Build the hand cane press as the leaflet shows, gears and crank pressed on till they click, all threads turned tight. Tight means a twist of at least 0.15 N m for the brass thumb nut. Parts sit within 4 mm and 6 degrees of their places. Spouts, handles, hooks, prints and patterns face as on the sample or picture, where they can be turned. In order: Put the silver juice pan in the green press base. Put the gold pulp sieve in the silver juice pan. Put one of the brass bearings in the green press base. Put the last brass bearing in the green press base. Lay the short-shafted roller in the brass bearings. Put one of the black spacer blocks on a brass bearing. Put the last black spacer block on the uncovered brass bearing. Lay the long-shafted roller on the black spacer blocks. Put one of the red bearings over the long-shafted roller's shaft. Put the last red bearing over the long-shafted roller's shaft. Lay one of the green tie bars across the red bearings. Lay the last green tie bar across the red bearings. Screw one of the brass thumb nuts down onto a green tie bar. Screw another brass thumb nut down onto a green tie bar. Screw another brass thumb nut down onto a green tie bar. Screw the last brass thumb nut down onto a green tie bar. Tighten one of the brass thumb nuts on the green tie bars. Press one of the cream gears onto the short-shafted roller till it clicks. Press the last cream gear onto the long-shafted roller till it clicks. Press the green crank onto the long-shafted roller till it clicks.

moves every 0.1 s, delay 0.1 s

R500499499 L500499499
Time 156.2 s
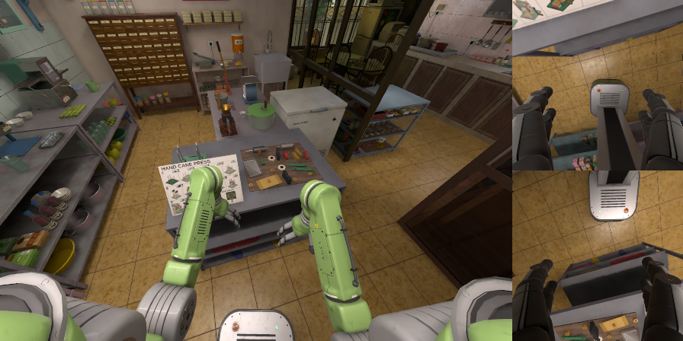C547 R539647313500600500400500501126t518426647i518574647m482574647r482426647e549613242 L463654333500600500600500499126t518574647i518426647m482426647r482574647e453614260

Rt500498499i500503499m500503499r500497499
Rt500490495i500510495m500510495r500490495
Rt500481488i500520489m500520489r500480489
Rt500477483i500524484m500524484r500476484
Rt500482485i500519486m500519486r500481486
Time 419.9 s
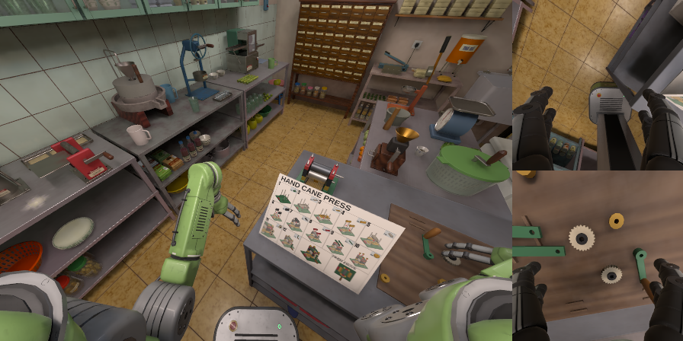C547 R679651286507599509433498574126t518413639i518586639m482586639r482414639e601605260 L463650333500600500600500499126t518574647i518426647m482426647r482574647e452610260

R536505458500502499500
R532502462
R526500469499501498500
R521499476
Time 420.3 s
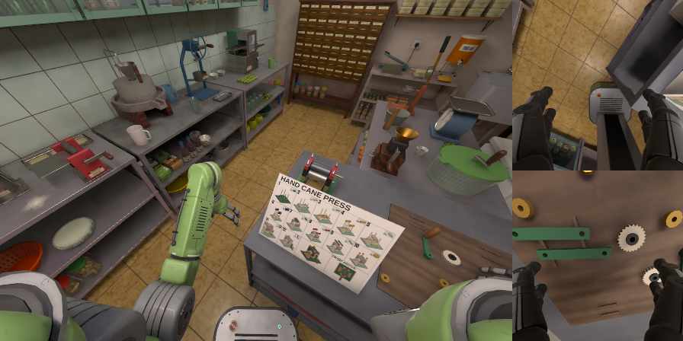C547 R694653268507599509434498575126t518413639i518586639m482586639r482414639e612601253 L463650333500600500600500499126t518574647i518426647m482426647r482574647e452610260

R514499484
R508499490
hold
hold
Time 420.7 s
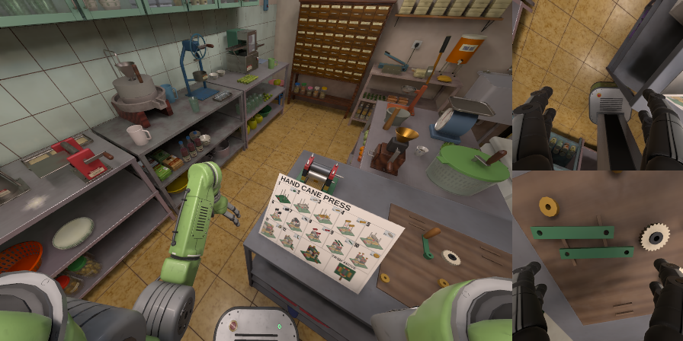C547 R700654262509599508434499575126t518413639i518586639m482586639r482414639e618597250 L463650333500600500600500499126t518574647i518426647m482426647r482574647e452610260

hold
hold
R499499499
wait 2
R499502499502500498500
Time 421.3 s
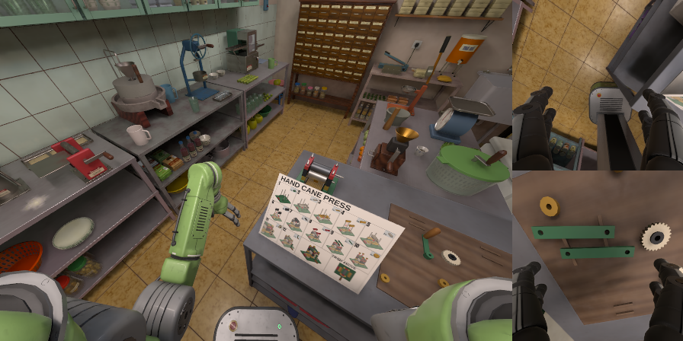C547 R700654262509599508434500575126t518413639i518586639m482586639r482414639e618597250 L463650333500600500600500499126t518574647i518426647m482426647r482574647e452610260

R499506500504500496500
R499513500505500495500
R500517500505500494500
R500519500504500495500
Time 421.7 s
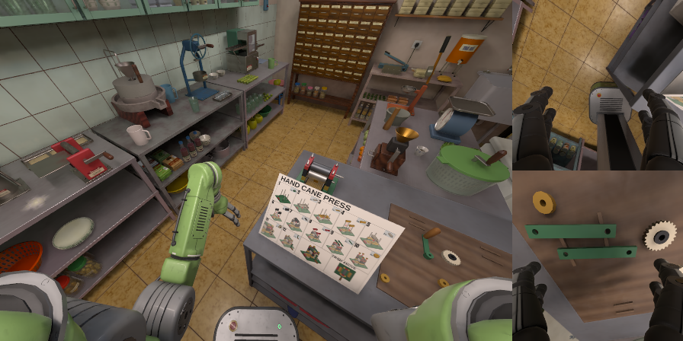C547 R700656263513599512434499575126t518413639i518586639m482586639r482414639e615602249 L463650333500600500600500499126t518574647i518426647m482426647r482574647e452610260

R499517499
R499513499
R499509499
hold
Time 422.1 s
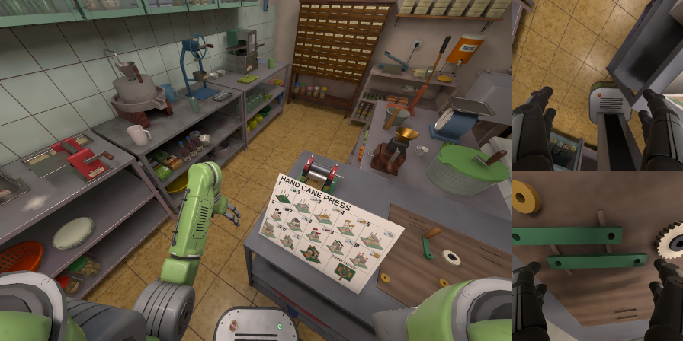C547 R701664263517597516434500575126t518413639i518586639m482586639r482414639e613607248 L463650333500600500600500499126t518574647i518426647m482426647r482574647e452610260

R499500499
hold
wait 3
Rt500507504i500494504m500495503r500505503
hold
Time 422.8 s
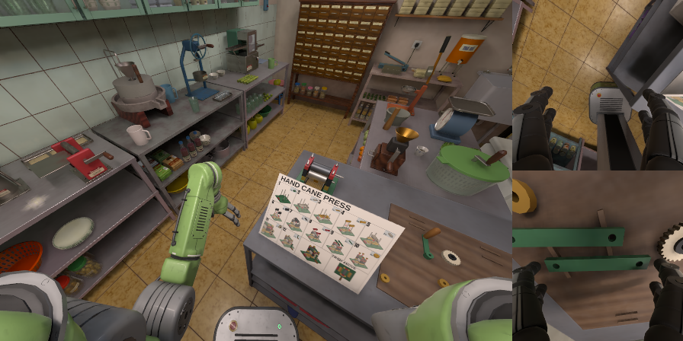C547 R701666263518597516434500575126t518413639i518586639m482586639r482414639e613607248 L463650333500600500600500499126t518574647i518426647m482426647r482574647e452610260

Ri500494503m500496503r500505503
Rt500502502i500494504m500496503r500504503
Ri500495503m500496503r500504503
Rt500502502i500495503m500495503r500504503
